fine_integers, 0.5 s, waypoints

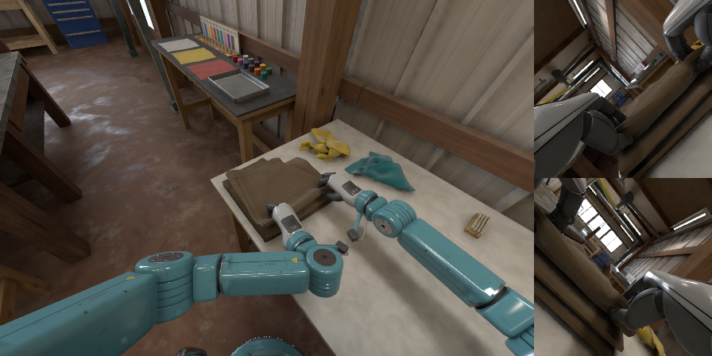R 555 -180 60, 53 25 -81, 66 47 58, 2, tips 21 40 124, 20 59 126, 3 55 125. L 449 -28 60, 47 25 -85, -75 -40 -53, 4, tips 13 -39 123, 23 -57 125, 3 -59 125. Base. Head 0 48. Camera 143 0 573, 67 0 -74, 0 -100 0
55494,-17958,5984,12692,23665,6935,212,2112,3997,12368,2020,5869,12550,286,5549,12468,44870,-2842,5977,-22633,13592,-3881,396,1270,-3918,12324,2280,-5720,12490,314,-5907,12517,0,0,0,-6,8375

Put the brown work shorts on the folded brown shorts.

55352,-17831,6379,12692,23649,6928,1051,1522,3332,12387,2112,5961,12468,418,6052,12478,44808,-2684,6324,-22632,13596,-3885,1132,1518,-3320,12441,2134,-6062,12509,430,-6111,12527,-8,1,0,-5,8370
